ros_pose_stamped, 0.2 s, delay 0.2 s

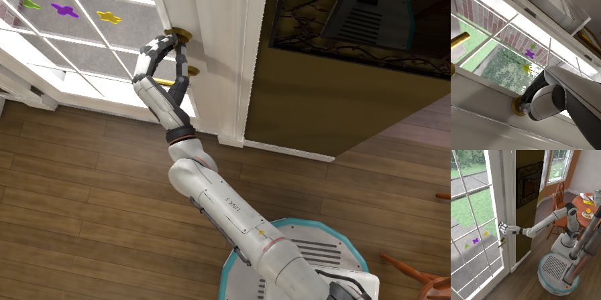R 643 482 1151, 98 -19 -6, 19 97 12, 2, tips 20 55 176, 28 77 178, 6 80 178, -18 73 173, -39 77 155. Camera 291 308 2076, 15 3 -99, 13 -99 -1
pose: {position: {x: 0.6431, y: 0.4824, z: 1.1506}, orientation: {x: 0.111, y: 0.720, z: -0.024, w: 0.685}}
gripper: {position: 0.0024}
thumb: {thumb_x: 0.0197, thumb_y: 0.0552, thumb_z: 0.1761}
index: {index_x: 0.0283, index_y: 0.0774, index_z: 0.1776}
middle: {middle_x: 0.0058, middle_y: 0.0804, middle_z: 0.1778}
ring: {ring_x: -0.0176, ring_y: 0.0733, ring_z: 0.1728}
little: {little_x: -0.0391, little_y: 0.0766, little_z: 0.1549}

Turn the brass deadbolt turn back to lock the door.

pose: {position: {x: 0.6416, y: 0.4810, z: 1.1532}, orientation: {x: 0.092, y: 0.720, z: -0.054, w: 0.686}}
gripper: {position: 0.0053}
thumb: {thumb_x: 0.0198, thumb_y: 0.0530, thumb_z: 0.1762}
index: {index_x: 0.0285, index_y: 0.0785, index_z: 0.1777}
middle: {middle_x: 0.0058, middle_y: 0.0814, middle_z: 0.1778}
ring: {ring_x: -0.0176, ring_y: 0.0759, ring_z: 0.1728}
little: {little_x: -0.0391, little_y: 0.0791, little_z: 0.1549}
